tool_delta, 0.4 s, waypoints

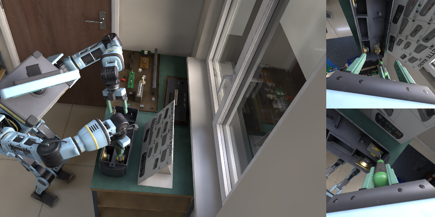R -62 1245 802, 2 100 -2, 70 -3 -71, 29. L -88 1173 993, 24 88 -42, 90 -36 -24, 80. Base. Camera 1461, 10 75 66, 99 -13 0

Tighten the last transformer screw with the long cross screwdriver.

R500500503500497610471 L500500500 B500500500
